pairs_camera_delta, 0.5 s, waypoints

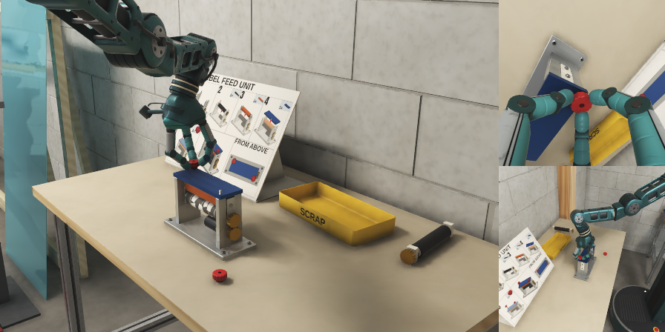R -125 -14 1243, 15 88 46, 72 -42 56, 22, tips 0 -20 152, 17 10 152, -16 9 151. Base. Camera 552, 0 -94 -33

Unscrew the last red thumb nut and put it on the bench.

position x=+0 y=+0 z=-1 rotation rx=-0.1 ry=-63.7 rz=-22.8 grip=-15 thumb thumb_x=+0 thumb_y=+7 thumb_z=-3 index index_x=-10 index_y=-6 index_z=-5 middle middle_x=+7 middle_y=-4 middle_z=-3 | base forward=+0 left=+0 turn_left=+0.0
